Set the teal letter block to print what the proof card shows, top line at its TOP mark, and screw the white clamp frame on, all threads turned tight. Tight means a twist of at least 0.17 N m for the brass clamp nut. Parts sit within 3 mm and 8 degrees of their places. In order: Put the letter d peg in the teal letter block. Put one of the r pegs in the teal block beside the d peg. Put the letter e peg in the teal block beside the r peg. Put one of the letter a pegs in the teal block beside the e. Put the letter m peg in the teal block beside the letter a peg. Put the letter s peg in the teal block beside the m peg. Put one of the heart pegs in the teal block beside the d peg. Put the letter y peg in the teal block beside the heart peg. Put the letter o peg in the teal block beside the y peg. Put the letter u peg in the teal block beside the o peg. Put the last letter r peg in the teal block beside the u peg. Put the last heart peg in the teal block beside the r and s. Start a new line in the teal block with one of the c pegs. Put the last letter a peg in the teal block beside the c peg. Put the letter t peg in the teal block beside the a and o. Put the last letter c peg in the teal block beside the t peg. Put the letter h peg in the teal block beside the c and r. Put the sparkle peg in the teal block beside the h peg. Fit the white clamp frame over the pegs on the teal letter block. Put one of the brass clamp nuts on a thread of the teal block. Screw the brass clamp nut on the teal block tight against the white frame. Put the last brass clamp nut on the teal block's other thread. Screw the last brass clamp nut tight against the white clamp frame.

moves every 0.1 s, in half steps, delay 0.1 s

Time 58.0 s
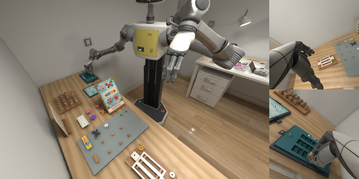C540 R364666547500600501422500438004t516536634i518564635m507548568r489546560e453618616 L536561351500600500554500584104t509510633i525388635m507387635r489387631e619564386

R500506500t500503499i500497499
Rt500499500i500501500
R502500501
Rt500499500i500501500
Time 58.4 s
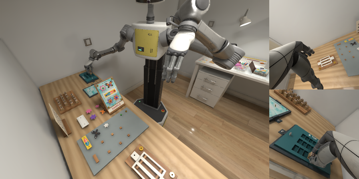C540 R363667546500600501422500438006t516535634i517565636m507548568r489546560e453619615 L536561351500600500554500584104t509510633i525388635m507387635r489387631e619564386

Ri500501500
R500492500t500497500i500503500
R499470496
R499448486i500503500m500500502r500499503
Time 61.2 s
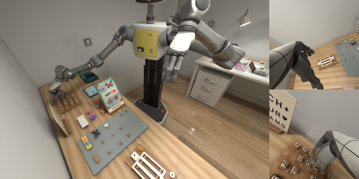C540 R339656421501600502424502436010t516532634i517570636m507547580r489543572e405617511 L536561351500600500554500584104t509510633i525388635m507387635r489387631e619564387

R496534476
R501536496
R501524504
hold
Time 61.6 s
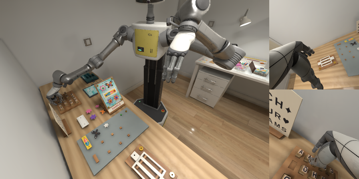C540 R337662414501600501424501435010t516532634i517570636m507547580r489543572e408615502 L536561351500600500554500584104t509510633i525388635m507387635r489387631e619564387

hold
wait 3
R501498504
hold
R501498504
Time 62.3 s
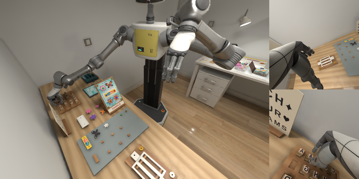C540 R337663414500600501424501435010t516532634i517570636m507547580r489543572e408616502 L536561351500600500554500584104t509510633i525388635m507387635r489387631e619564387

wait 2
R503508503500502500500
R503518503t500502500i500497500
R502520501t501505500i501494500
R500516502
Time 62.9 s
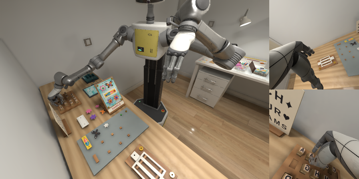C540 R337666414501600501423501436009t516533634i517569636m507547580r489543572e409616502 L536561351500600500554500584104t509510633i525388635m507387635r489387631e619564387

R501510504t500504500i500495500
R501502504t500503499i500496499
Rt501507498i501492497m500500498r500501498
Rt501511496i502488495m500500496r500500497
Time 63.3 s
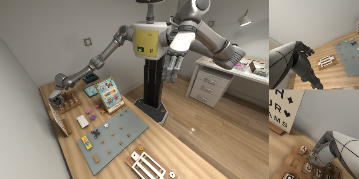C540 R337668414501600501423501436004t516535635i517565636m507547580r489543572e409617502 L536561351500600500554500584104t509510633i525388635m507387635r489387631e619564387

Rt501511496i502489496r500500497
R500494502t501512497i502489497m500500497r500500497
R500476502t501512497m500500497r500500497
R502456508t501512497m500500497r500500497
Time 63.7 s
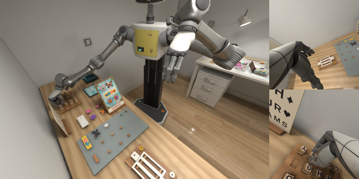C540 R337668414501600501423501436003t516536634i517564635m507547576r489544568e409617502 L536561351500600500554500584104t509510633i525388635m507387635r489387631e619564387

R508444525t501511497i501488496m500500497r500501497
R514444548t501511497m500500497r500501497
R518456576t501511497m500500497r500501497
R523476597t501512496m500500497r500501497
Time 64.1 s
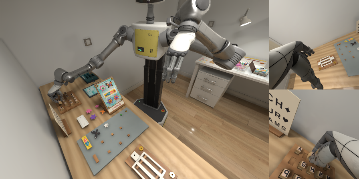C540 R339657419500600501423500436003t516536634i517564636m507547572r489545564e407618509 L536561351500600501554499584104t509510633i525388635m507387635r489387631e619564387

R525488605t501512496m500500497
R525492607t501512496m500501498r500501498
R525494607t501511497m500501498r500501499e506516601
R527494607t501511497m500501499e508510601
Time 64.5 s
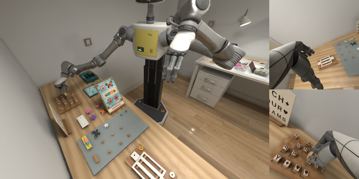C540 R344654441499600500423500436003t516536634i517564636m507548569r489546561e407625531 L536561351500600501554500584104t509510633i525388635m507387635r489387631e619564387

R527494607t501511497
R525494607t501512496
R525496607t501512496
R527498607t501512496
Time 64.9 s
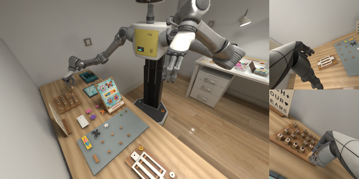C540 R349652464500600500423500436004t516536634i517564636m507549568r489546560e410627554 L536561351500600501554499584104t509510633i525388635m507387635r489387631e619564387

R527496607t501511497
R527496607t500511497
R527496607t500511497
R525498607t501512497
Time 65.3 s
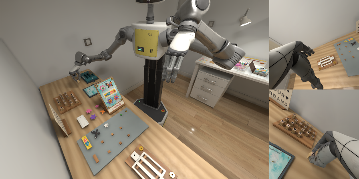C540 R355652487500600500423500436004t516536634i517564636m507549568r489546560e418627576 L536561351500600501554500584104t509510633i525388635m507387635r489387631e619564387

R525498607t500512497
R527498607t500512496
R527498607t500512496
R527500607t500512496
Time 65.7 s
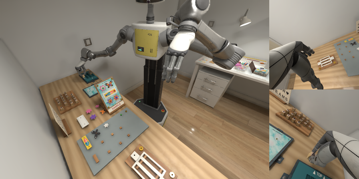C540 R360651510500600500423500436004t516536634i517564636m507549568r489546560e429623595 L536561351500600501554500584104t509510633i525388635m507387635r489387631e619564387

R527502607t500511497
R525504603t500511497
R522512591t500511497
R520524575t500512496
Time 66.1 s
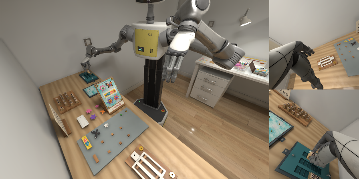C540 R366652532500600500423500436004t516536634i517564636m507549568r489546560e444618612 L536561351500600500554500584104t509510633i525388635m507387635r489387631e619564387

R513536546t500512496
R504544518t500512496
R500540502t500511497
R500530500t500511497
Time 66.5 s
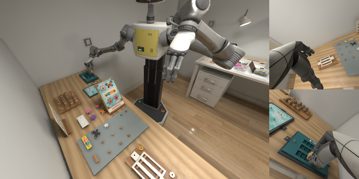C540 R368659543501600500423501436004t516536634i517564636m507549568r489546560e453617616 L536561351500600500554500584104t509510633i525388635m507387635r489387631e619564386

R502516500t500511497
Rt500512497
R502498501t500512497
Rt500512496
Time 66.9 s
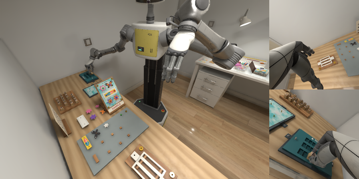C540 R368663543501600501423501436004t516536634i517564636m507549568r489546560e454619615 L536561351500600500554500584104t509510633i525388635m507387635r489387631e619564386

Rt500512496
R498502500t500512496
R496506499t500511497
R496508499t500511497
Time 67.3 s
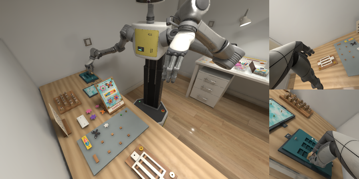C540 R368664543501600501423501436004t516536634i517564636m507549568r489546560e454619615 L536561351500600500554500584104t509510633i525388635m507387635r489387631e619564386

R498508500t500511497
R500506502t500512496
R500506502t500512496
Rt500512496
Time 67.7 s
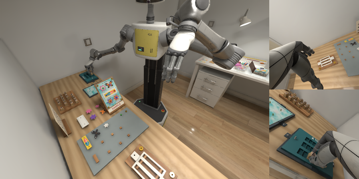C540 R367666542501600501423501436004t516536634i517564636m507549568r489546560e453620614 L536561351500600500554500584104t509510633i525388635m507387635r489387631e619564386

Rt499511497
Rt499511497
R502498501t499511497
Rt499512496
